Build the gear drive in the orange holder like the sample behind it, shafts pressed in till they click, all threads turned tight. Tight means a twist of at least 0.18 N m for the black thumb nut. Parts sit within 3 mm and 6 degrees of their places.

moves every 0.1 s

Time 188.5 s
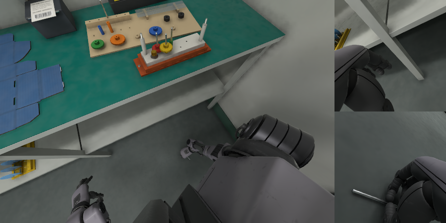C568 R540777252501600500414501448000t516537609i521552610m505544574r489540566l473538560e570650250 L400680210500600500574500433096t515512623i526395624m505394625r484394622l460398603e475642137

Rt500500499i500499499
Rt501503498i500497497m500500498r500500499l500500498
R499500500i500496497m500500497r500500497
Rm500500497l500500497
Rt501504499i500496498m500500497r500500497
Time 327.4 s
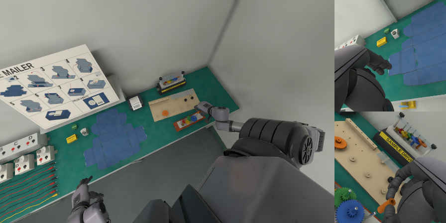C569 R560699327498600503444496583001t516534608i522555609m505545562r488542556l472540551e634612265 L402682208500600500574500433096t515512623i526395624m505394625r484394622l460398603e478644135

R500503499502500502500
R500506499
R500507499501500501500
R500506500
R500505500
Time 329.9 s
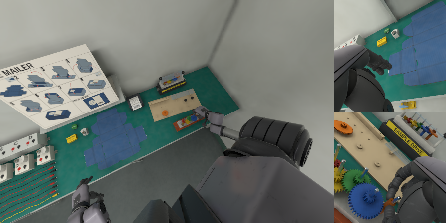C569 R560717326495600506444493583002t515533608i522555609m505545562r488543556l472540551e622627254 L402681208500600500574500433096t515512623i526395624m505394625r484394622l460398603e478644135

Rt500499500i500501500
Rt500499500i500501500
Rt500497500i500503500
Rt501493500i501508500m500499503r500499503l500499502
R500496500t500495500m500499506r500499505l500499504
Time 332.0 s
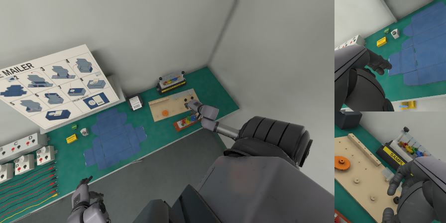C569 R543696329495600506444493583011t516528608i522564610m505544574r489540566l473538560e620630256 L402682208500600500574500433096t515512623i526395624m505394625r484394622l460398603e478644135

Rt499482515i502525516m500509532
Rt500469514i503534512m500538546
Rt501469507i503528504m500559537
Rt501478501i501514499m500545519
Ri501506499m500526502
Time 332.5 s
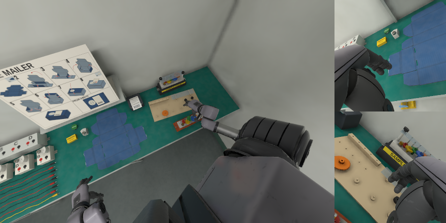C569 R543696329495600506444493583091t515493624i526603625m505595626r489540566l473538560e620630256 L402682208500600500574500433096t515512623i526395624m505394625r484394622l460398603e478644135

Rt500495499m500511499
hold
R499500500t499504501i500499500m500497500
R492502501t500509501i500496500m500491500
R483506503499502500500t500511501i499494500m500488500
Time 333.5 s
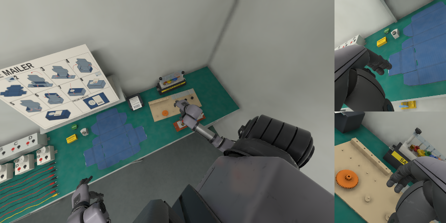C569 R521703332498600502451497587069t515505625i524589625m505589625r489540566l473538560e587649249 L402682208500600500574500433096t515512623i526395624m505394625r484394622l460398603e478644135

R448520507498507498500t500504500i500499500m500499500
R451523507498505499500t500508500i500497500m500497500r500500497l500500498
R457526506t500499500i500501500m500499500r500499500l500499500
R469524504t500498500i500499500r500500501
R482517502m500501500l500500501
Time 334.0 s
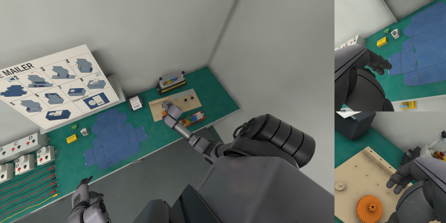C569 R498715335500600499458500591064t515508625i524588625m505586625r489540566l473537559e560653251 L402681208500600500574500433096t515512623i526395624m505394625r484394622l460398603e478644135

R492509502
hold
hold
hold
hold
hold
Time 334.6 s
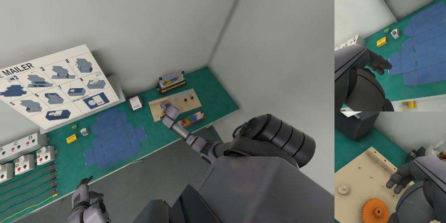C569 R496718335500600500457500591065t515507625i524587625m505586625r489540566l473538560e557653252 L402682208500600500574500433096t515512623i526395624m505394625r484394622l460398603e478644135

R500506499
R501511499
R501517499
R500518500t500501500i500498500m500498500
R500517499t500504500i500495500m500495500
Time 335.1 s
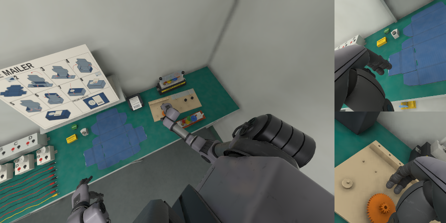C569 R496724335500600500457500590064t515507625i524586625m505586625r489540566l473538560e557653253 L402682208500600500574500433096t515512623i526395624m505394625r484394622l460398603e478644135

R500513499
R500508500t500504500i500495500m500495500
R500503500t500504500i500495500m500495500
Rt500504500i500495500m500495500
Rt500504500i500495500m500495500
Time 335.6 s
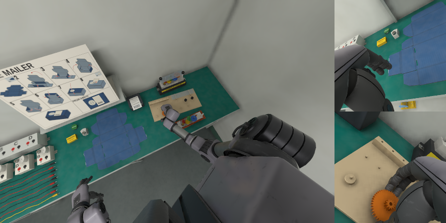C569 R496727335500600500457500590050t515513625i523578625m505578625r489540566l473538560e556653254 L402682208500600500574500433096t515512623i526395624m505394625r484394622l460398603e478644135

R500500500t500499500i500495500m500495500
Rt499500500i500499500m500499500
Rt500507499i500498499m500499499r500500499l500500499
Rt501514499i500496500m500497499r500500497l500500497
R500499500t501516498i500494499m500494498
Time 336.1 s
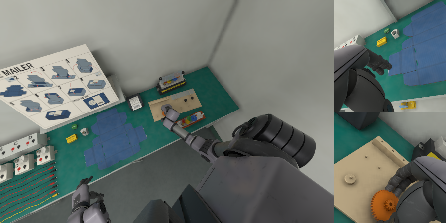C569 R496727335500600500457500591048t515514624i523577625m505577625r489540565l473538558e556653254 L402682208500600500574500433096t515512623i526395624m505394625r484394622l460398603e478644135

R500492500r500500497
R502484500t501515498i499491499m500491499r500500497l500500498
R514476498l500500498
R528472496m500492498r500500497l500500498
R542475494r500500497l500500498
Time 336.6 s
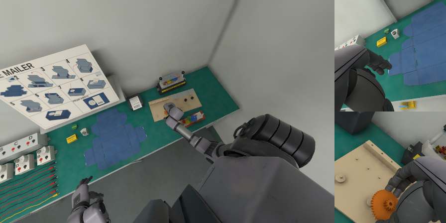C569 R503717334499600500457500591047t515515624i523576626m505576625r489540560l473538555e563653251 L402682208500600500574500433096t515512623i526395624m505394625r484394622l460398603e478644135

R548480493
R551482493r500501497l500501498
R551483493
R552482493
R552483492r500501499l500501499
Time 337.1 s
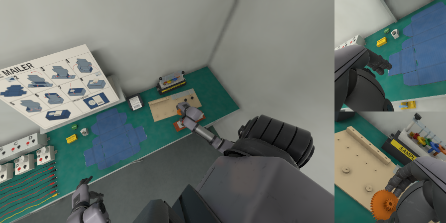C569 R530708330499600500457500590047t515515624i523576626m505576625r488541557l473538552e591647248 L402682208500600500574500433096t515512623i526395624m505394625r484394622l460398603e478644135

R551485493
R553486493
R552490493r500501499l500501499
R549494493
R537499494
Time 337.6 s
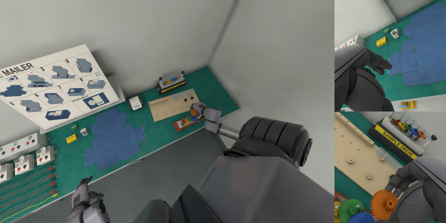C569 R555702326500600500457500590047t515515624i523576626m505576625r488543555l472540551e623627255 L402682208500600500574500433096t515512623i526395624m505394625r484394622l460398603e477644135

R525501496
R512501498
hold
R500500500
hold
hold
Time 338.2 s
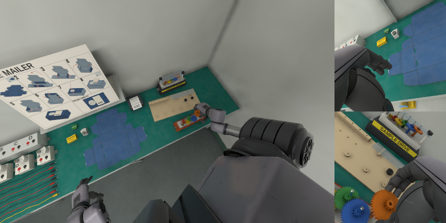C569 R560702325500600500457500590047t515515624i523576626m505576625r488543555l472540551e629619258 L402682208500600500574500433096t515512623i526395624m505394625r484394622l460398603e478644135

hold
R500500500500499500500
hold
hold
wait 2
R500503501
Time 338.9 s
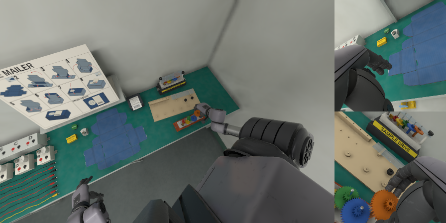C569 R560703325500600500457500590047t515515624i523576626m505576625r488543555l472540551e629619258 L402682208500600500574500433096t515512623i526395624m505394625r484394622l460398603e478644135

R500505501499501501500
R499506501
R500505500
R500506500
R500505500
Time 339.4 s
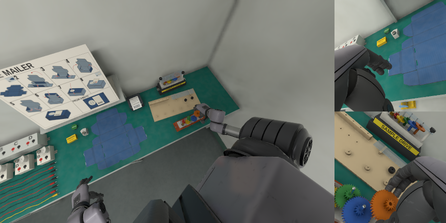C569 R560706326499600499457500591047t515515624i523576626m505576625r488543555l472540551e628621257 L402682208500600500574500433096t515512623i526395624m505394625r484394622l460398603e478644135

R500503500
R500502500
R500502500t502515498m500493499
R500502500
hold
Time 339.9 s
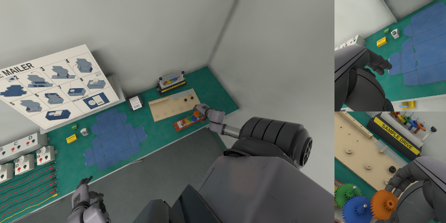C569 R560707326499600499457500590047t515515625i523576626m505576625r488543555l472540551e627622256 L402682208500600500574500433096t515512623i526395624m505394625r484394622l460398603e478644135

R500500500
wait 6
R500500500
hold
R501500500
hold
hold
R500501500
hold
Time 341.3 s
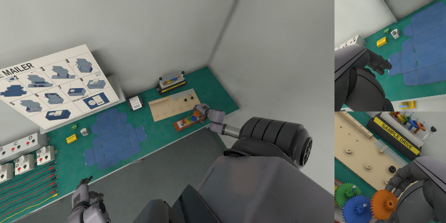C569 R560707326499600499457500590047t516515625i523576626m505576625r488543555l472540551e627622257 L402682208500600500574500433096t515512623i526395624m505394625r484394622l460398603e478644135

R500501500
R500501500
hold
R500502500
hold
R500501500
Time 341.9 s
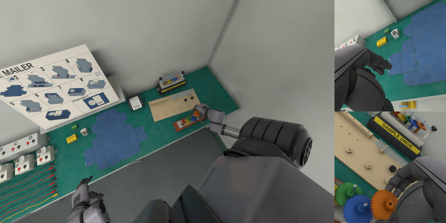C569 R560707326499600499457501591047t516515625i523576626m505576625r488543555l472540551e626623256 L402682208500600500574500433096t515512623i526395624m505394625r484394622l460398603e478644135

R500501500
R500502500
R500503500
hold
hold
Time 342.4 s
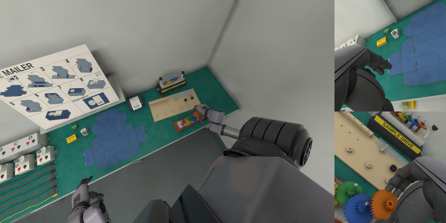C569 R560708326499600499457500591047t516515625i523576626m505576626r488543555l472540551e626623256 L402682208500600500574500433096t515512623i526395624m505394625r484394622l460398603e478644135

hold
R500505500
R500510500t500511499i500494499m500494499
R500511500t500504500i500498500m500498500
R500509500t500499500i500501500m500501500
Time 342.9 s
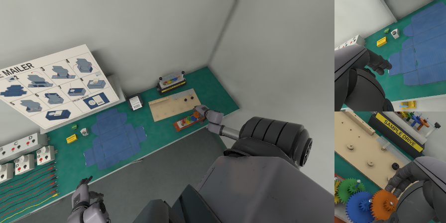C569 R560712326499600499457500590048t516514625i523577626m505576626r488543555l472540551e624626254 L402681208500600500574500433096t515512623i526395624m505394625r484394622l460398603e478644135

R500506501
Ri500501500m500501500
Rt500499500i500501500m500501500
Rt500498500i500503500m500503500
Rt500494500i501507500m500508500r500499503l500499502
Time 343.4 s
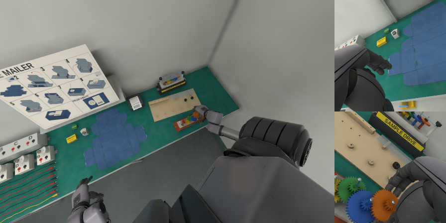C569 R560713326499600499457500590053t516511625i523580626m505579626r488543555l472540551e623627254 L402682208500600500574500433096t515512623i526395624m505394625r484394622l460398603e478644135

Rr500498506l501498505
Rt499497500r500498508l501498506
R500498500t499500500r500498506l500499505
R500490499r500499504l500500504
R500481501t500502500i500499500m500498500r500500503
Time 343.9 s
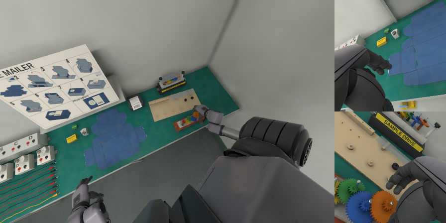C569 R560710325499600499458500591063t515508625i524585626m505585626r489540564l473538559e624626254 L402681208500600500574500433096t515512623i526395624m505394625r484394622l460398603e478644135

R498469507t500501500i500500499m500499500r500500502
R493465516t500506500i500498500m500497499r500501500l500500499
R486479531500502500500t500501500i500499500m500499500r500500501l500499500
R481499544500503499500m500499500
R477510550501503499500t500500499i500499500r500500501l500500501
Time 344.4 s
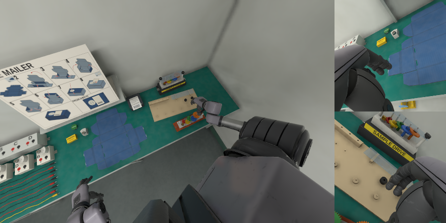C569 R555701337499600499460501591058t515510625i524583625m505583625r489540566l473537559e625623267 L402682208500600500574500433096t515512623i526395624m505394625r484394622l460398603e478644135

R477511552501503499500t500501500
R479510551501503500500t500501500
R478510551501503500500
R478511550501504499500
R478513550501504499500
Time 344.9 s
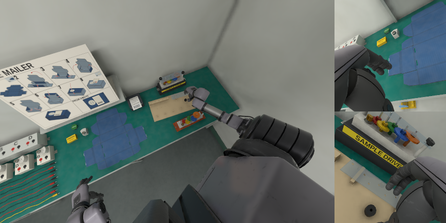C569 R543707366500600499465500594057t515511624i524583625m505583625r489540566l473538560e604638280 L402682208500600500574500433096t515512623i526395624m505394625r484394622l460398603e478644135

R480518546
R483523541
R488521529
R492517519
R497509508
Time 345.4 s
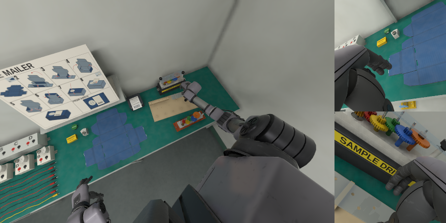C569 R536716382500600500466500594057t515511624i524583625m505583625r489540566l473538560e582644290 L402682208500600500574500433096t515512623i526395624m505394625r484394622l460398603e478644135

hold
hold
hold
hold
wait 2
R500506500
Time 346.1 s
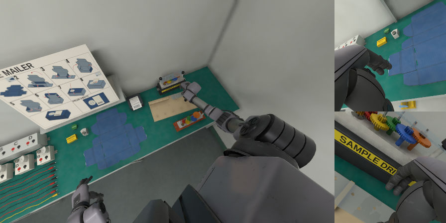C569 R536717382500600500467500594057t515511624i524583625m505583625r489540566l473538560e581644290 L402682208500600500574500433096t515512623i526395624m505394625r484394622l460398603e478644135

R500511500
R500516500
R501518500t500501500i500498500m500498500
R500517499500501500500t500505500i500495500m500495500
R500514499m500495500
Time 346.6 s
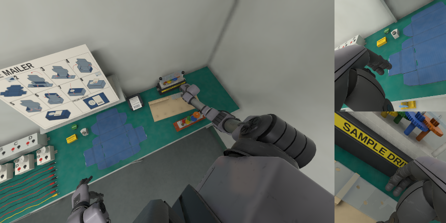C569 R536725382500600500467500594051t515513624i523580625m505580626r489540566l473538560e576645291 L402682208500600500574500433096t515512623i526395624m505394625r484394622l460398603e478644135

Rt500505500i500495500m500495500
R500503500t500504500i500495500m500495500
Rt500504500i500495500m500495500
Rt500502500i500499500m500499500
R500500500t501509499i500497500m500497499r500500498l500500498
Rt501516497i500494499m500494498r500500497
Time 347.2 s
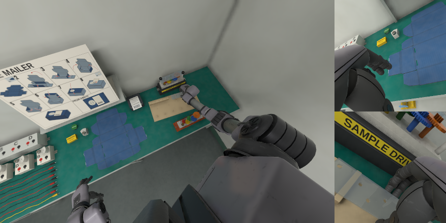C569 R536726382500600500467500594045t515516625i523576626m505576626r489540566l473538559e574645291 L402682208500600500574500433096t515512623i526395624m505394625r484394622l460398603e478644135

Rt501518496i499492498m500492497r500500497l500500497
Rt501519496i499490498m500490497r500500497
R500499500t501518497r500500497l500500498
R500491500r500500497l500500498
R501482497r500500497l500500498
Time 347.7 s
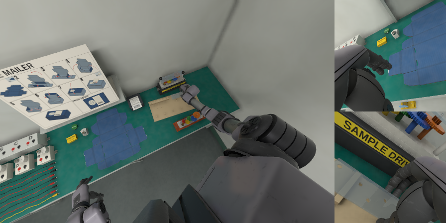C569 R536725382500600500467500595043t515517624i523575625m505575625r489541561l473538556e575645291 L402681208500600500574500433096t515512623i526395624m505394625r484394622l460398603e478644135

R503474485500499500500
R505471470500497500500r500501497l500501498
R507473457500496500500
R508476451500496500500
R508479449499496500500r500501498l500501498
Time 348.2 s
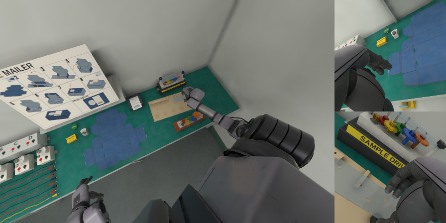C569 R539712366500600501463499593043t515517624i523575625m505575625r488541557l473539553e594643279 L402682208500600500574500433096t515512623i526395624m505394625r484394622l460398603e478644135

R507480448499496500500
R508481446499496500500
R508483446499496501500
R508487447499497501500
R507492449
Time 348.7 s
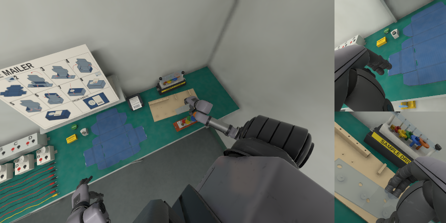C569 R543702337500600500457500590043t515517624i523575625m505575625r488542556l472539551e611637262 L402682208500600500574500433096t515512623i526395624m505394625r484394622l460398603e478644135

R506497460
R504500472
R502501487
hold
R500500500
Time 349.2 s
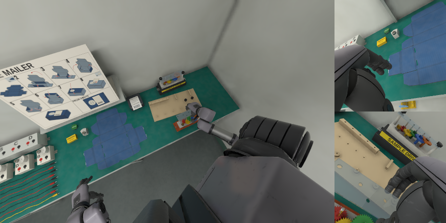C569 R544702327500600500457500590043t515517624i523575625m505575625r488542556l472539551e613635250 L402682208500600500574500433096t515512623i526395624m505394625r484394622l460398603e478644135

hold
hold
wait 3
R502500495
R505500490
R508500483t503519497m500491498r500501500l500501499
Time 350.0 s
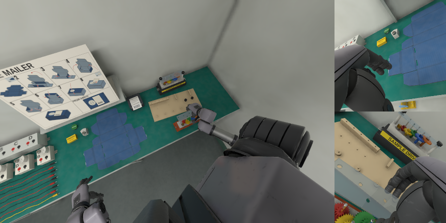C569 R546702324500600500457500590043t515517624i523575625m505575625r488542556l472539551e614634249 L402682208500600500574500433096t515512623i526395624m505394625r484394622l460398603e478644135

R510500480
R507503484
R504507492
R501506497499500500500
hold
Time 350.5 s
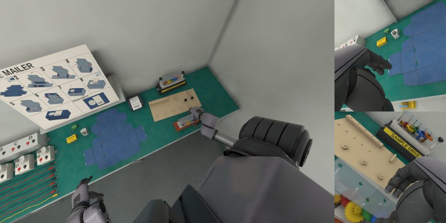C569 R548704319500600500457500590043t516517625i523575625m505575625r488543556l472540550e616632243 L402682208500600500574500433096t515512623i526395624m505394625r484394622l460398603e478644135

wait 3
Rt501519497
hold
hold
R500501500
R501502500
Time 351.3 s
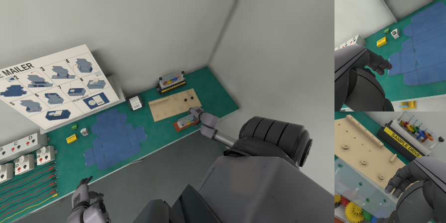C569 R548704319500600499457501590043t515517625i523575625m505575625r488543556l472540550e615632243 L402682208500600500574500433096t515512623i526395624m505394625r484394622l460398603e478644135

R501503500500500501500
R500503500
R500503500
hold
R500502500
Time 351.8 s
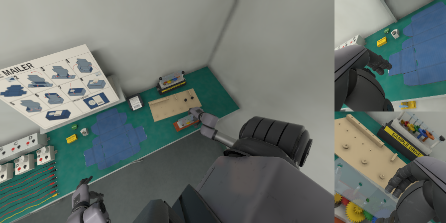C569 R548705319499600499457500590043t515517625i523575625m505575625r488543556l472540550e615632243 L402682208500600500574500433096t515512623i526395624m505394625r484394622l460398603e478644135

R500503500
R500503500
R500502500
R500502500
R500502500t501519496
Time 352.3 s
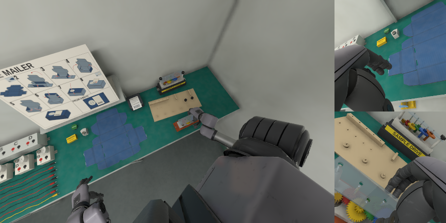C569 R548707318499600499457500590043t515517625i523575625m505575625r488543556l472540550e615633243 L402682208500600500574500433096t515512623i526395624m505394625r484394622l460398603e478644135

R500502500
hold
R500502500
R500502501
R500503500
